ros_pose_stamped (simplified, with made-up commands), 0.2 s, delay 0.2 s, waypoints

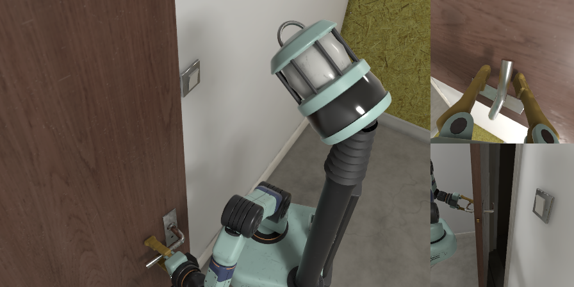R 318 154 1013, 78 -52 -34, 29 -19 94, 46. Camera 42 685 2072, 15 -65 -75, -97 -24 1
pose: {position: {x: 0.3182, y: 0.1545, z: 1.0132}, orientation: {x: 0.721, y: 0.388, z: 0.272, w: 0.505}}
gripper: {position: 0.0459}

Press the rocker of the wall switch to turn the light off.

pose: {position: {x: 0.3145, y: 0.1575, z: 1.0152}, orientation: {x: 0.722, y: 0.388, z: 0.271, w: 0.505}}
